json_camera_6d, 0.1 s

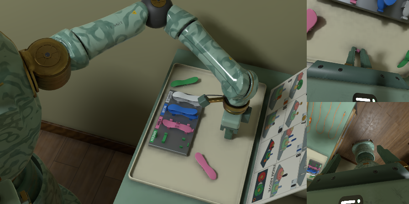R -285 241 853, 0 62 79, -88 38 -29, 110. L 216 85 1302, 1 62 78, 31 -75 59, 16. Base. Camera 1096, 0 -62 -79
{"right": {"position": [-0.285, 0.241, 0.853], "rotation": [0.476, 0.692, -0.543, -0.880, 0.376, -0.292], "gripper": 0.110}, "left": {"position": [0.216, 0.085, 1.302], "rotation": [-0.951, -0.238, 0.197, 0.309, -0.745, 0.591], "gripper": 0.016}, "base": [0.000, 0.000, 0.000]}

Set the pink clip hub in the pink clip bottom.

{"right": {"position": [-0.285, 0.241, 0.853], "rotation": [0.476, 0.692, -0.543, -0.880, 0.376, -0.291], "gripper": 0.110}, "left": {"position": [0.216, 0.083, 1.299], "rotation": [-0.951, -0.238, 0.198, 0.310, -0.745, 0.591], "gripper": 0.013}, "base": [0.000, 0.000, 0.000]}
